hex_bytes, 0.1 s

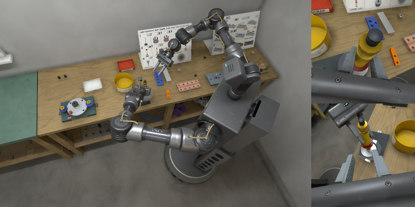R 54 993 791, -52 64 -56, -73 0 68, 37. L -28 1076 719, 18 64 74, 97 0 -24, 29. Base. Camera 1244, 4 88 48, 100 -4 0

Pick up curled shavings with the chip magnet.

800800800800800800A8B8397C483F800800800FFF800800800
